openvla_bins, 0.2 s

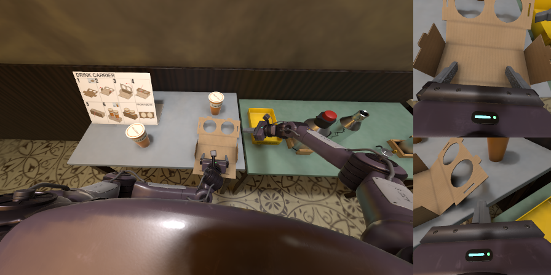R 228 -42 828, -71 -5 71, 51 -73 46, 0. L 44 103 757, 9 -32 94, 99 9 -6, 110. Base. Camera 709, 0 -54 -84

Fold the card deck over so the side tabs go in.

125 128 133 129 122 118 1 128 128 128 128 128 128 255 128 128 128
